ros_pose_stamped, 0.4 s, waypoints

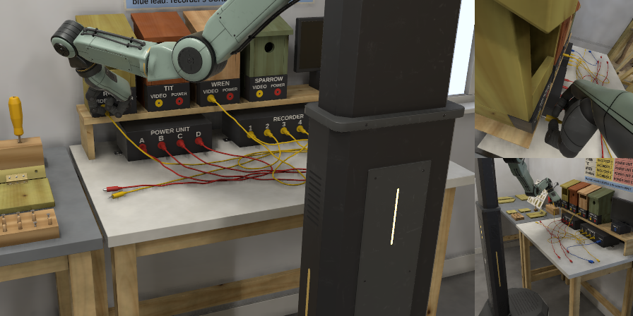R 617 351 138, 37 14 -92, -7 -98 -18, 0, tips 22 41 129, 25 66 131, 8 54 76, -13 52 67. Base. Camera -967 624 630, 86 -35 -36, -38 -93 1
pose: {position: {x: 0.6166, y: 0.3513, z: 0.1385}, orientation: {x: -0.978, y: 0.053, z: -0.185, w: 0.080}}
gripper: {position: 0.0000}
thumb: {thumb_x: 0.0223, thumb_y: 0.0409, thumb_z: 0.1287}
index: {index_x: 0.0247, index_y: 0.0657, index_z: 0.1311}
middle: {middle_x: 0.0084, middle_y: 0.0537, middle_z: 0.0756}
ring: {ring_x: -0.0134, ring_y: 0.0522, ring_z: 0.0671}
base: {forward: 0.0000, left: 0.0000, turn_left: 0.000}

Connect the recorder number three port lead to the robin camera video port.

pose: {position: {x: 0.6214, y: 0.3519, z: 0.1397}, orientation: {x: -0.978, y: 0.053, z: -0.184, w: 0.079}}
thumb: {thumb_x: 0.0227, thumb_y: 0.0459, thumb_z: 0.1267}
index: {index_x: 0.0258, index_y: 0.0602, index_z: 0.1276}
middle: {middle_x: 0.0083, middle_y: 0.0532, middle_z: 0.0762}
ring: {ring_x: -0.0133, ring_y: 0.0517, ring_z: 0.0673}
base: {forward: 0.0001, left: 0.0000, turn_left: 0.000}
